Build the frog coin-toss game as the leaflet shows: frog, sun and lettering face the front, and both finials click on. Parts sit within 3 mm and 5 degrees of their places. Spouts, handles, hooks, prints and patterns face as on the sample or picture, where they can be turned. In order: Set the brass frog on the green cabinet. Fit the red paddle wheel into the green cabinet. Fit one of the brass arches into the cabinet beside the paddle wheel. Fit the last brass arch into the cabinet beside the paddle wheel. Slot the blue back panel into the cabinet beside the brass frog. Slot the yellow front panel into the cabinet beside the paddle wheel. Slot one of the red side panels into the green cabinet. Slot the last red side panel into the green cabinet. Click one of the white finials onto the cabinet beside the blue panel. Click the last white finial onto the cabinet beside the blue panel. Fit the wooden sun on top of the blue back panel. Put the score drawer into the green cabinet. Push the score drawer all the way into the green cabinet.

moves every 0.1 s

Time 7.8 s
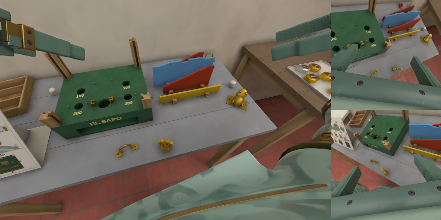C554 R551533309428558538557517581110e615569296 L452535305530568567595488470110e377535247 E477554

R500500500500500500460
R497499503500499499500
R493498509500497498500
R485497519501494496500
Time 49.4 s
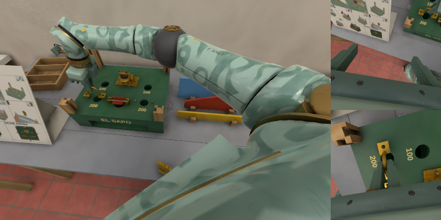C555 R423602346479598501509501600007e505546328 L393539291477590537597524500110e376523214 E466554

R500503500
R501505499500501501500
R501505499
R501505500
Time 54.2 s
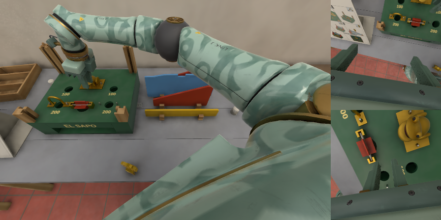C555 R423595346479598501510501600023e506542329 L393539291477590537597525501110e376523214 E466554

hold
hold
hold
hold
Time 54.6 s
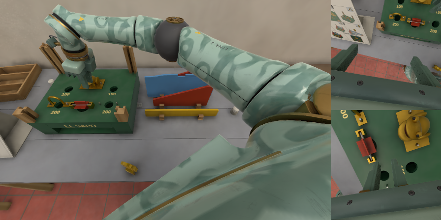C555 R423595346479598501510501600023e506542329 L393538291477590537597525501110e376523214 E466554

hold
hold
R508499503500500500540
R517498507500499500540
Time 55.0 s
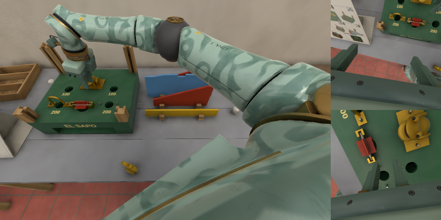C555 R424595346479598501510501600041e507542330 L393538291477590537597524500110e376523214 E466554

R531497513501498499533
R543496518502496498500
R550496522503494497500
R553496523504491496500
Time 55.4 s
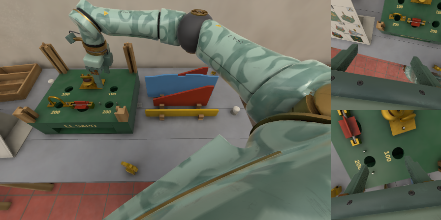C555 R438594352481598503506498600074e522541338 L393539291477590537597524500110e376523214 E466554

R554496523505490496500
R554497524505489495500
R555498524505489494500
R555498524504489494500
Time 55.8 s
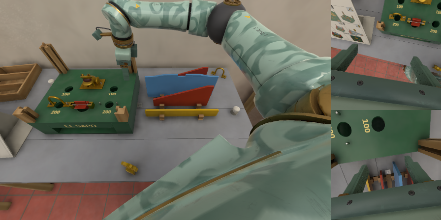C555 R463593364487599508488490599074e541538343 L393539291477590537597524500110e376523214 E466554

R554498523504489494500
R554498524504489494500
R554499523504489494500
R554500523504490494500
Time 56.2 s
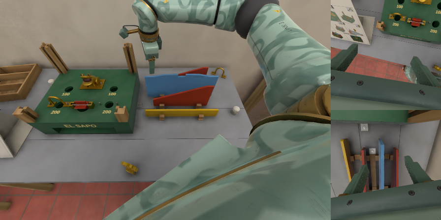C555 R486593374493599513472486595074e558535343 L393539291477590537597524500110e376523214 E466554

R554501523504490493500
R554501524504489493500
R554502523504489493500
R554503523504490493500
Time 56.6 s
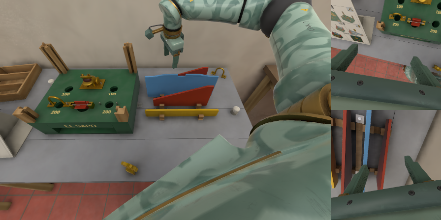C555 R509593384499598518455484588074e573533340 L393539291477590537597524500110e376523214 E466554

R553504523503490493500
R553504523503489493500
R554505523503489493500
R554507523503490493500
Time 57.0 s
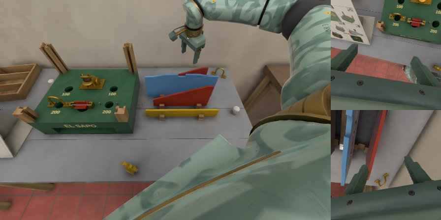C555 R531595394506597523441485579074e584534336 L393538291477590537597524500110e376523214 E466554

R553509523503490493500
R553510522502490492500
R552511522502490492500
R551514522502490492500
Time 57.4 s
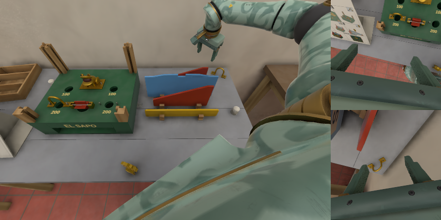C555 R553600404512595527428489569074e591536332 L393538291477590537597524500110e376523214 E466554

R550518522503489492500
R549522521502490492500
R545527519502491493500
R540532518502492494500
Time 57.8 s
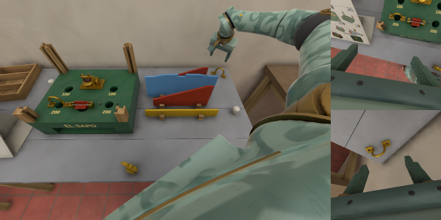C555 R574610413518593532418496557074e592540331 L393538291477590537597525500110e376523214 E466554

R530536514502494495500
R519536509501496497500
R509528504
R503518501
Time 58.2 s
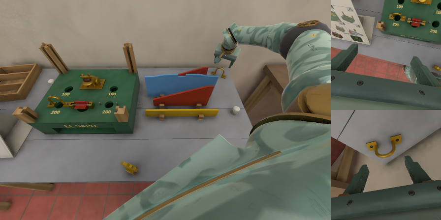C555 R584624418520592534414499552074e588546333 L393538291477590537597525500110e376523214 E466554

R500508500501500500500
hold
hold
hold
hold
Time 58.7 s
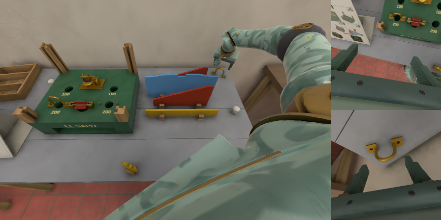C555 R584626418520592535414499552074e587547333 L393538291477590537597525500110e376523214 E466554

R499500500
hold
hold
R500499500
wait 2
R500505501500499500500
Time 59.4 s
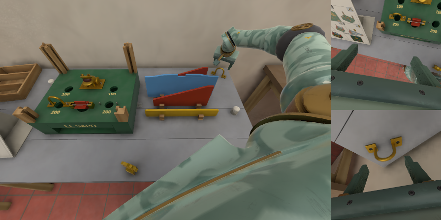C555 R583626418520592535414499552074e587547334 L393538291477590537597525500110e376523214 E466554

R501511502
R502517503500499499500
R503521504500499499500
R502521504
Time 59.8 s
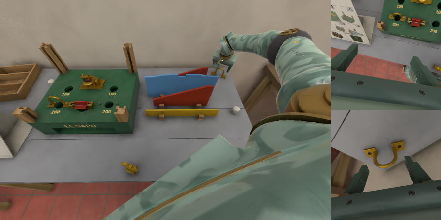C555 R584633420520591535414500550074e582552335 L393538291477590537597525500110e376523214 E466554

R502516503
R502510502
R502507501
hold
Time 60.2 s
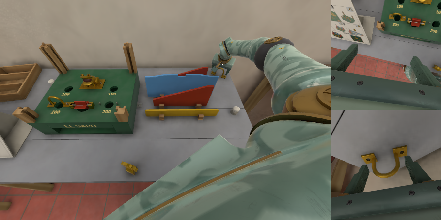C555 R585638421520592535413500550074e578557336 L393538291477590537597525500110e376523214 E466554

hold
hold
hold
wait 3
R501499499500500500460
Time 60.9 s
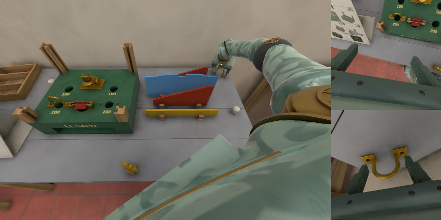C555 R585639421520591535413500550072e577557336 L393538291477590537597525500110e376523214 E466554

R501499499500500500460
R500500500500500500460
R500500500500500500490
R500500499500500500490
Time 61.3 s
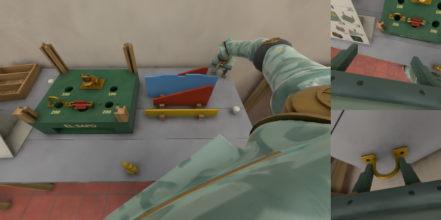C555 R585639421520591535413500550052e577557336 L393538291477590537597525500110e376523214 E466554

R500500499500500500490
hold
hold
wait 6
R500493500
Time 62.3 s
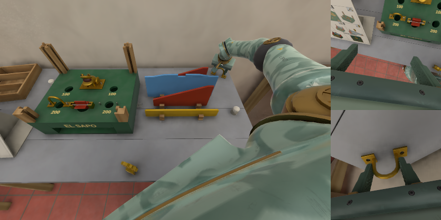C555 R585639421520592535413500550052e578557336 L393538291477590537597525500110e376523214 E466554

R500483499
R499468498500499501500
R497455497
R492448494499498500500
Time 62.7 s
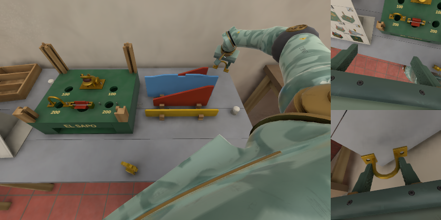C555 R584624420519592535413499549052e585549334 L393538291477590537597525500110e376523214 E466554

R486448492499497500500
R480450489499497500500
R475453486499496500500
R469457483499495500500
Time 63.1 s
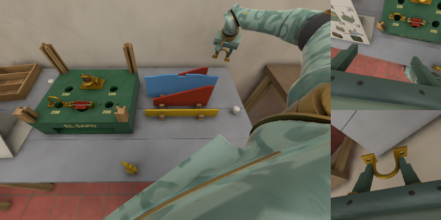C555 R575603415517592536410500544052e594539330 L393538291477590537597525500110e376523214 E466554

R464462480499495501500
R459467478499495501500
R457473476499495500500
R454478475500495500500
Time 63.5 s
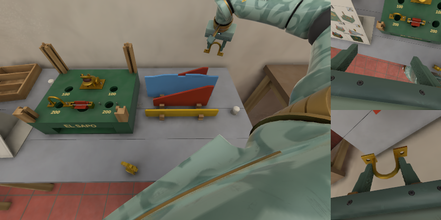C555 R561591407515592536407500538052e596535329 L393538291477590537597525500110e376523214 E466554

R452481475500495500500e492489505 Le501500500
R451484474499495500500
R451488473499495500500
R450492473499495501500
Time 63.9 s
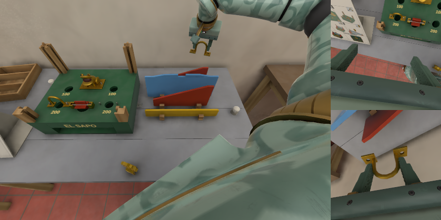C555 R538584394512592538405500530052e592531331 L393538291477590537597525501110e376523214 E466554

R450493473500495501500
R450496472500495500500
R450498472499495500500
R450500472499495501500
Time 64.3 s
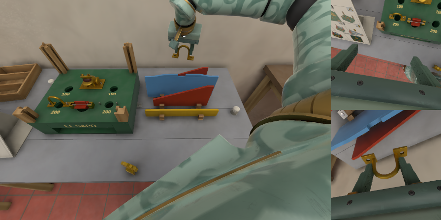C555 R520583384510592538403500525052e582528336 L393538291477590537597525501110e376523214 E466554

R451501473500495501500
R451503473500495500500
R451504473500495500500
R451506473500495501500
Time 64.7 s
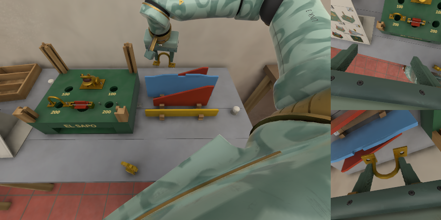C555 R497585371507592539401500517052e567526341 L393538291477590537597525501110e376523214 E466554

R452507472500494501500
R452508473500494500500
R452509473500495500500
R452511473500495500500
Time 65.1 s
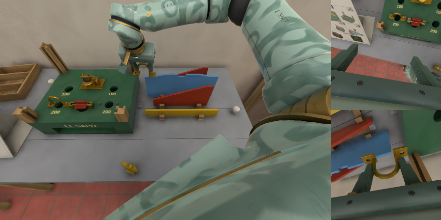C555 R476589359504592539400500509052e548527343 L393538291477590537597525501110e376523214 E466554

R453512473501495501500
R453513473501495501500
R454514474501495501500
R454517474500495500500
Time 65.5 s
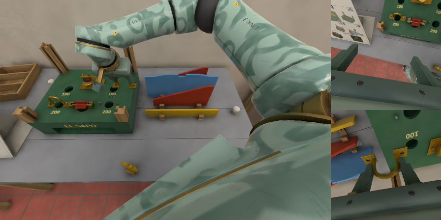C555 R456595348501592540400500502052e528530340 L393538291477590537597525501110e376523214 E466554

R455518475500496500500
R461519478501497501500e461519484
R468519482501498501500
R480516488
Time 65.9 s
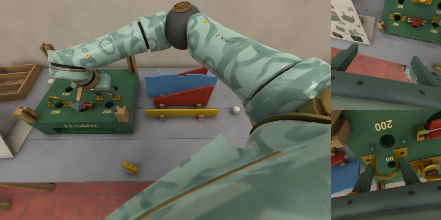C555 R441603339500592540400500499052e512537333 L393539291477590537597525501110e376523214 E466554

R490512494
R497506498
hold
hold
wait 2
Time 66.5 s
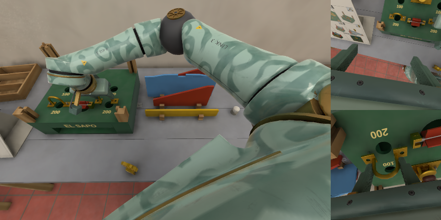C555 R439606338499592540400500499052e509539331 L393539291477590537597524500110e376523214 E466554

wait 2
R501500500
R501502501
R501505501
R500506501
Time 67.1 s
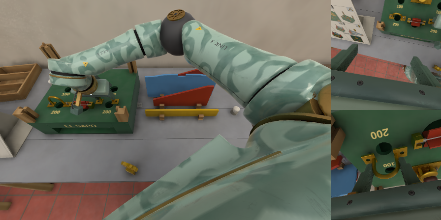C555 R439607339499592540400500499052e509540331 L393539291477590537597524500110e376523214 E466554

R500505500
R500505500
R500505499499499500500
R500505499
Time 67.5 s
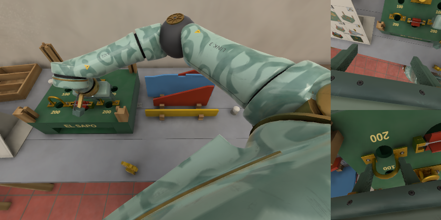C555 R439610339499592540400500498052e509542331 L393538291477590537597524500110e376523214 E466554

R501505500500500500500
R501505500
R500504499
R500502499
